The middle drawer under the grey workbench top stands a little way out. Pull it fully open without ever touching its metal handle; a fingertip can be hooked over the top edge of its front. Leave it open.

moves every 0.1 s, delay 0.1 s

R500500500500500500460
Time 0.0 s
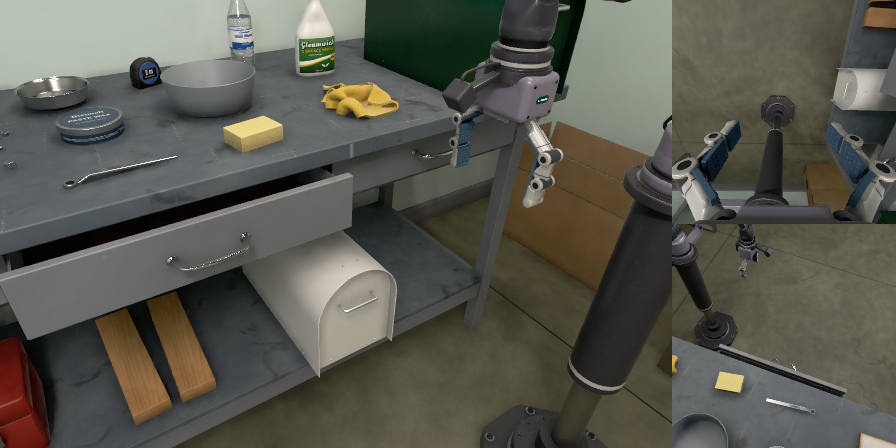C534 R550573383499600500447499585106

R495501504500500500460
R486503511500500500460
R475506520500500500460
R464509528500500500477
R459510532
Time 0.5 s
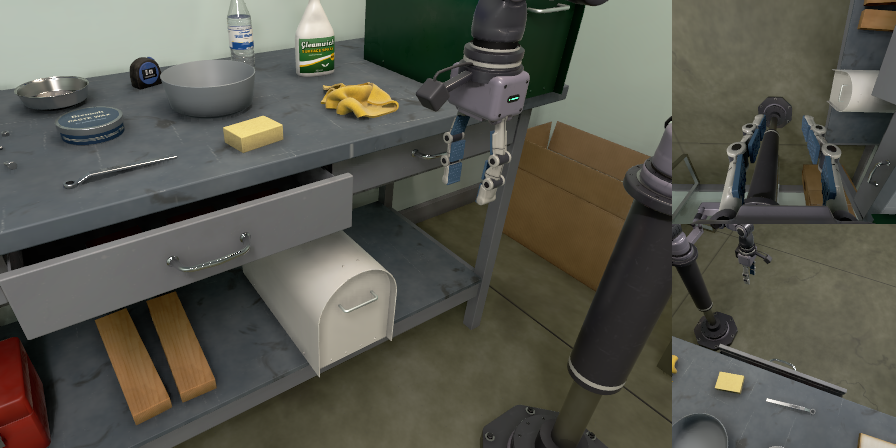C534 R539576391499600500447499585041

R458510532500500500500
R458510533
R458510533
R458510533
R458510532500500500500
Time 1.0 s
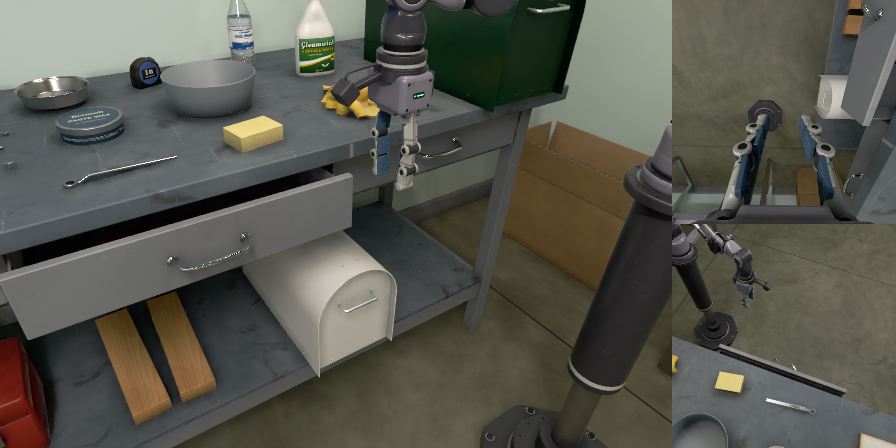C534 R516581410500600500447500585041

R458510532
R458510533
R458510533
R458511533
R462510530
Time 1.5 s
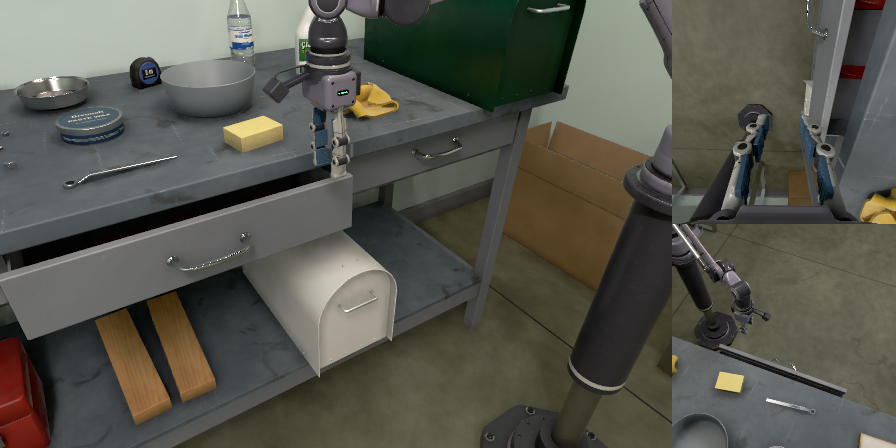C534 R494587428500600500447500585041

R468508525
R475506518
R481504514
R489503508
hold
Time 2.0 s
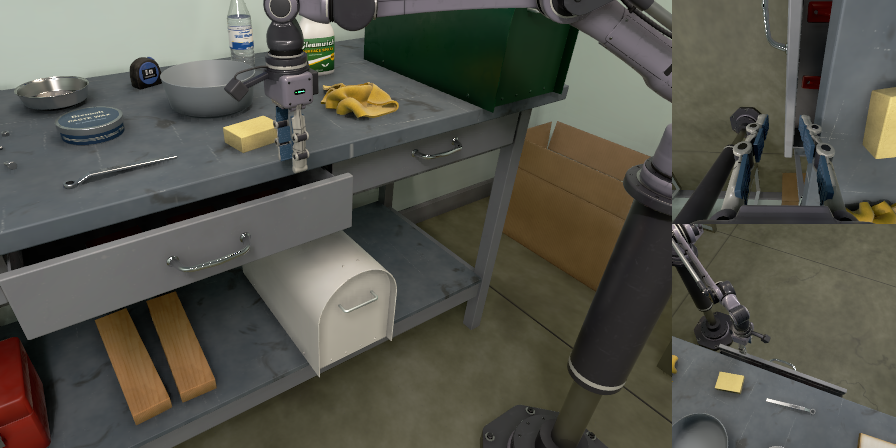C534 R481590437500600500447500585041

R499500501
hold
R500500500
R500505500
R499513501
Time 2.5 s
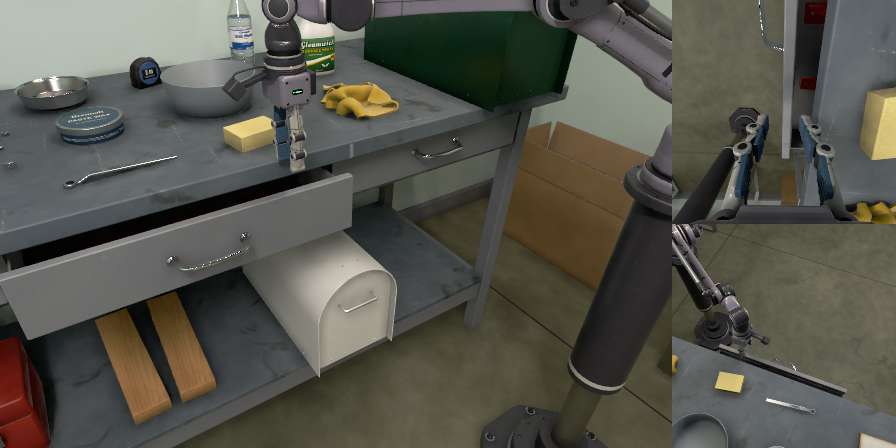C534 R481591438500600500447500585041

R498520501
R499525501
R500527501
R500526500
R500522500
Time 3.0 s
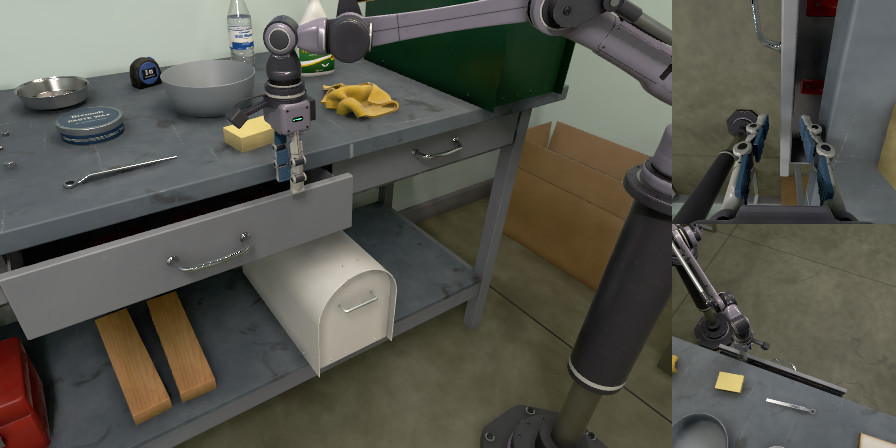C534 R481604438500600500447500585041

R500516499
R501510498
R503506495
R505503493
R506501490
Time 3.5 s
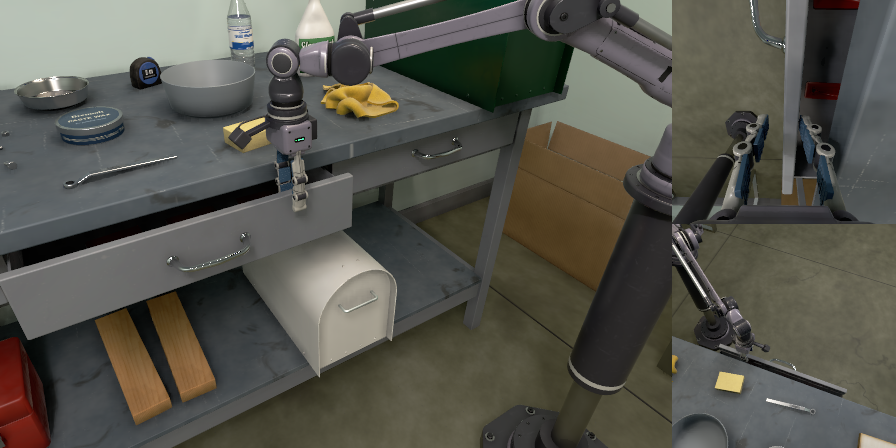C534 R482609436499600500447499585042

R509499486
R514499478
R517499472
R520499467
R524499462
